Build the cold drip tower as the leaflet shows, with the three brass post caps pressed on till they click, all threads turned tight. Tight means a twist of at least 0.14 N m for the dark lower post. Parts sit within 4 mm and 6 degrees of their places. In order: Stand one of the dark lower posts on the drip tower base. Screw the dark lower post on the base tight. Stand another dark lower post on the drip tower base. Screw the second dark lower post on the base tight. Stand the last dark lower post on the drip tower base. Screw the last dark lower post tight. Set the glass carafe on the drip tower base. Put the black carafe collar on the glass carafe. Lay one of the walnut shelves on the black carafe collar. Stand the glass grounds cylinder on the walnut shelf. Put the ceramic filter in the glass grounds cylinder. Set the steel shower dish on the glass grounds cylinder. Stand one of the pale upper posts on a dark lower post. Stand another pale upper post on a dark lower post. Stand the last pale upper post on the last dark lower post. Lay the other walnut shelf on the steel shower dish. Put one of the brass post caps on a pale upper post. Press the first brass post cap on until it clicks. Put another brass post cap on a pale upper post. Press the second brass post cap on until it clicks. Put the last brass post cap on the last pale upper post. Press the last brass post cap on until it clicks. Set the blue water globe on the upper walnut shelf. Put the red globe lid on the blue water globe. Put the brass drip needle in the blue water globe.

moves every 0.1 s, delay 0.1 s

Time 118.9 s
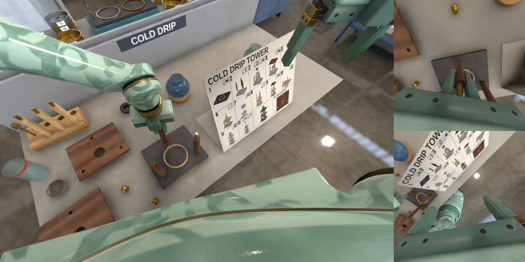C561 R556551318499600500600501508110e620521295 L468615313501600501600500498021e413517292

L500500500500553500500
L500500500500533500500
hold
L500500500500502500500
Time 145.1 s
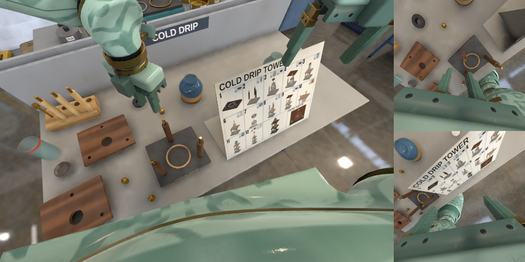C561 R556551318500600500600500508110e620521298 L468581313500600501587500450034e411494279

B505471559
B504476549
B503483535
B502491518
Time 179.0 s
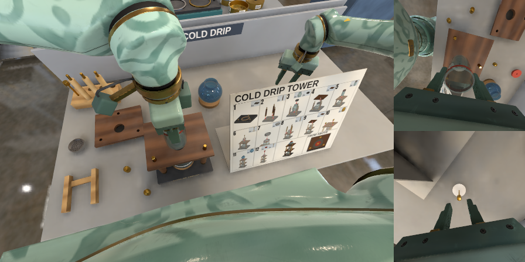C561 R585617368498600500407498537036e613539305 L484579296501600501476500597057e412516291

L501504500
L501504500
L500504500
L500504500
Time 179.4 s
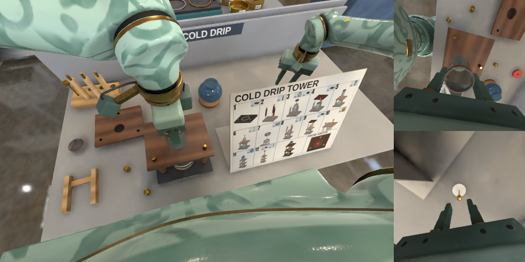C561 R585617368498600500407498537036e613539305 L485581296501600501476500597057e412517292

L500504500
L500504500
L500504499
L500504499
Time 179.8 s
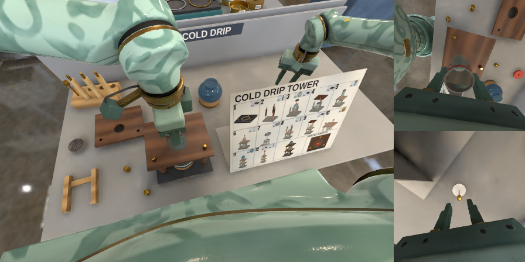C561 R585617368498600500407498537036e613539305 L485583297501600501476500597057e412518292

L500504499
L500504500
L500504500
L500504499
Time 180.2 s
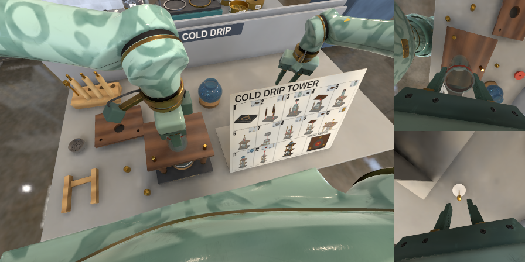C561 R585617368498600500407498537036e613539305 L485585297501600500476500597057e413520292

L500504499
hold
L499501500
L500499499
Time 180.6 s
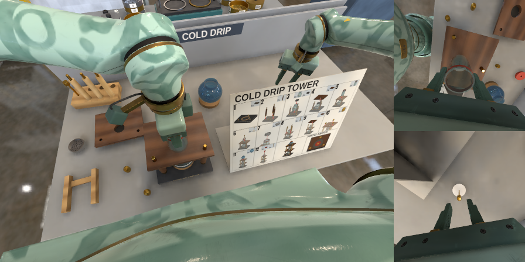C561 R585617368498600500407498537036e613539305 L485587297501600500476500597057e413520292

hold
hold
hold
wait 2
R499505498 L499500500499500500516
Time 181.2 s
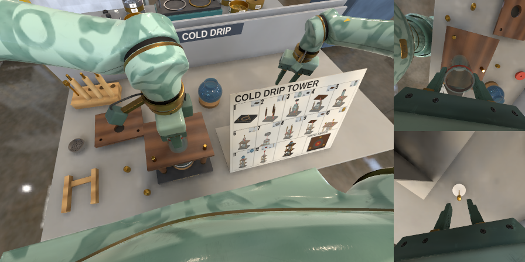C561 R585617368498600500407498537036e613539305 L485586296501600501476500597057e413520292

R498512496500500499500
R498516497 L500500500500500500500
R499518498
R500516499 L500499499
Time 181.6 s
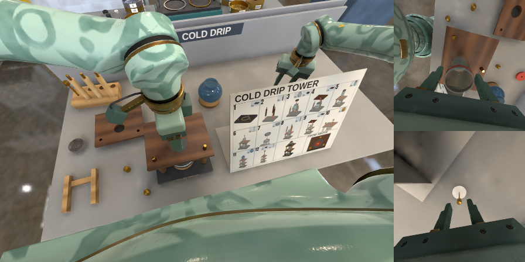C561 R585623367499600500407499537036e612542306 L485587297501600500476500597073e413520292

R500512499501500500464 L500497499
R499506499 L500489499
L500480499
L498472500
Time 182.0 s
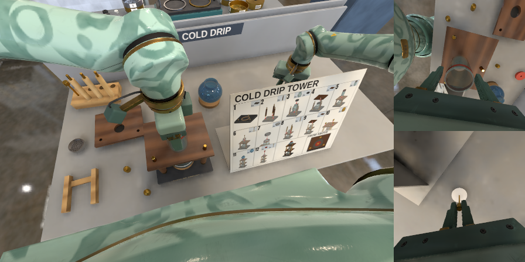C561 R585627367499600501407499537010e611543306 L484583296501600500476500597073e412517292

L495470501
L484477502
L470488503500500500506
R500500500 L456500505
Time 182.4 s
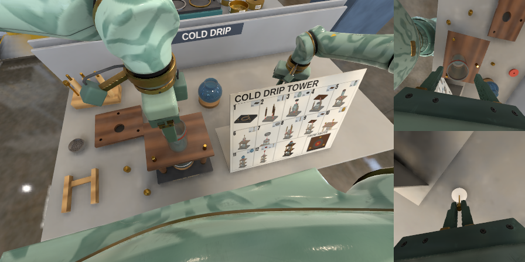C561 R584627367499600501407499537010e611543306 L479573297501600500476500597074e405512287

L446509507
R500499500 L443516507
R500496500 L443521506
R499488500 L443524506
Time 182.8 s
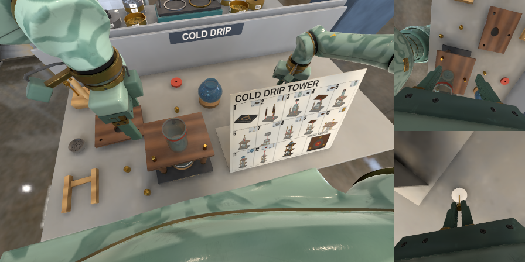C561 R585627367499600501407499537010e611543306 L457578300502600500476500597079e386516274

R496479500 L444525507
R485469499 L445528506
R472461498 L446530506500500501500
R461458496 L446531506
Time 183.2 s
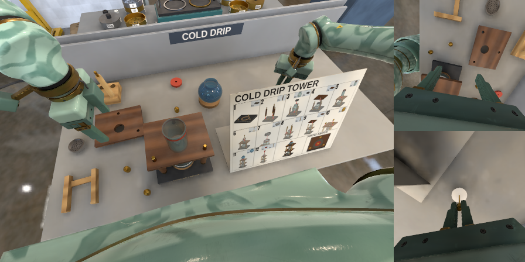C561 R580617367499600501407499537010e612538306 L433589303502600500476500597079e373523259

R453459494 L447532506
R449461491 L448533506
R449462488 L448534507
R449463485 L450536506
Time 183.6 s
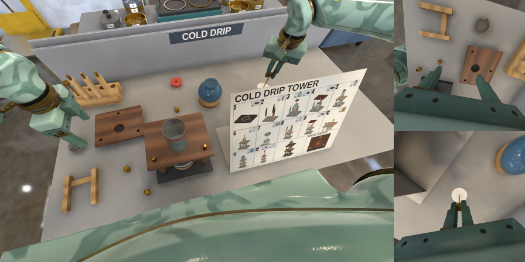C561 R560599364500600501407499536010e607532311 L410603306502600500476501597079e367529249

R448464482499500501500 L451538506
R449465479 L453540506
R450467476 L457541505
R451468473 L465539504
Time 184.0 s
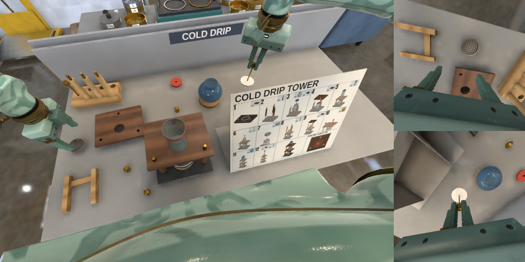C561 R538584355499600500407499536010e598525316 L390619308502600500476501597079e366537246

R452469470 L474535503
R453469467 L484527502
R454471464 L493519501
R456472461 L498509501
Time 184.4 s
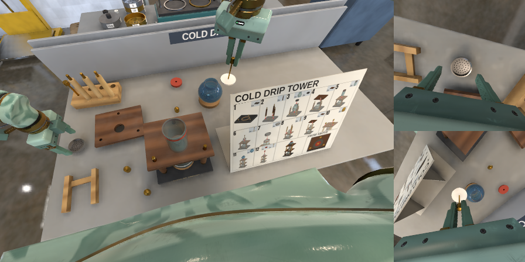C561 R518571342500600500407500536010e585518321 L380633309501600500476501597079e367542248

R458473458
R460476455 L500500500500500501500
R461478452
R464481449
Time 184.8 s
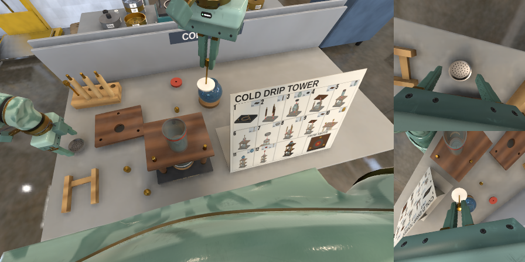C561 R500560323500600500407500536010e569511324 L380635310500600500476500597079e368543249

R467486448
R473493451499500501500
R480501458
R488508471
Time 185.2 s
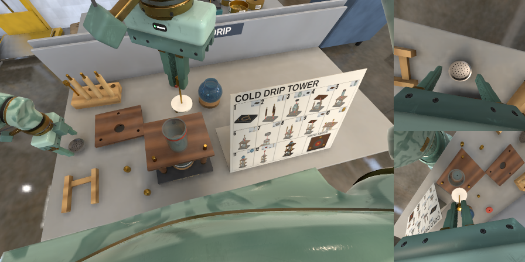C561 R487555302500600500407500536010e554509324 L380635310500600500476500597079e368543249

R494511484
R498508494
hold
R500500500
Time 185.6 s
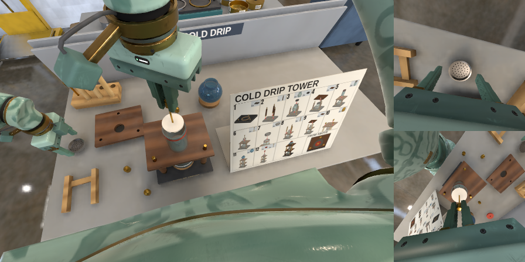C561 R485559296499600499407500536010e551511325 L380635310500600500476500597079e368543249

hold
hold
R500502499
R500503499
R500504499
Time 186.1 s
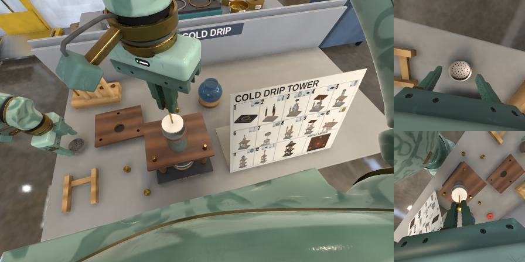C561 R485560296499600499407500536010e551512325 L380635310500600500476500597079e368543249

R500504499
R501505499
R501504499
R500504499
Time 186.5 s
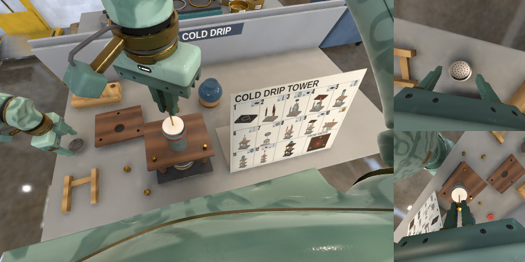C561 R485562296499600499407500536010e551513325 L380635310500600500476500597079e368543249

R500504499
R500505499
R500505500
R500504500
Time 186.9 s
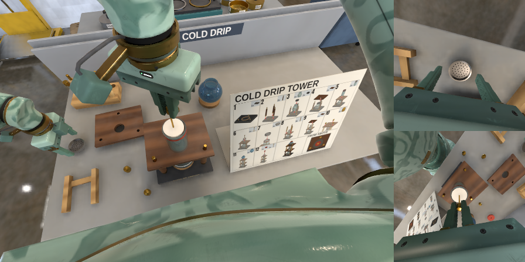C561 R485564296499600499407500536010e550514326 L380635310500600500476500597079e368543249

R501504499
hold
R500500500
hold
